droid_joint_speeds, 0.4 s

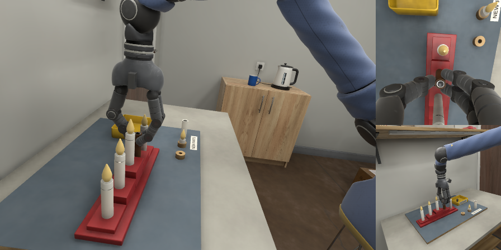R joints 135 14 -130 87 -67 45 -19, 829 -73 959, -1 0 -100, -100 8 1, 8, tips 0 -16 176, 15 14 178, -15 14 178. Torso joints 404. Camera 738 411 1198, -5 -92 -38, -99 1 12

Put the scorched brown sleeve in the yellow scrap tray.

[0.06, -0.03, -0.01, -0.06, -0.06, 0.08, -0.07, 1.00, 0.000, 0.000, 0.000, 0.000, 0.000, 0.000, 0.000, 0.000, 0.000, 0.000]
